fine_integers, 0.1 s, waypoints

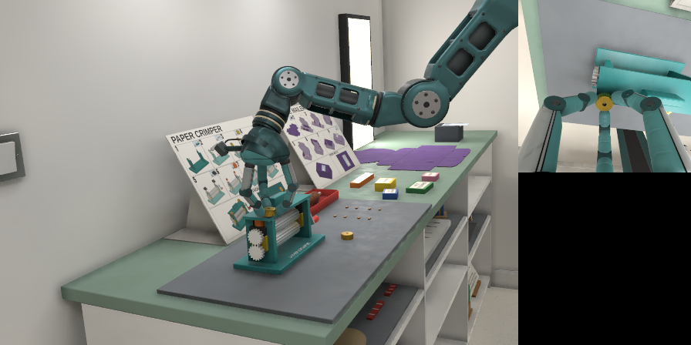R 606 37 998, -1 -1 -100, -73 -68 1, 26, tips 0 -22 151, 18 10 152, -18 10 151. Base. Camera 560 1089 1277, 6 -98 -19, -100 -4 -7
60552,3682,99833,28721,-12514,-43,2591,0,-2183,15127,1817,1049,15164,-1815,1048,15148,0,0,0

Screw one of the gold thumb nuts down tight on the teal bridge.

60751,3690,99833,31374,1431,-54,2402,0,-2102,15102,1730,941,15111,-1790,976,15118,-1,2,2
